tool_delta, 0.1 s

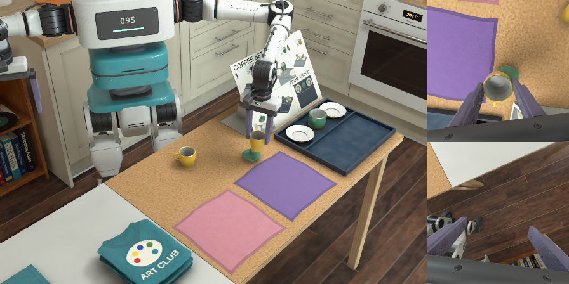R -586 857 1273, 0 100 0, -96 0 -27, 128. L 159 1047 1404, 0 100 0, -89 0 45, 57. Base. Camera 1931, 0 61 80, 100 -1 0

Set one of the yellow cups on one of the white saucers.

R500500500 L482491499501500518490 B500500500
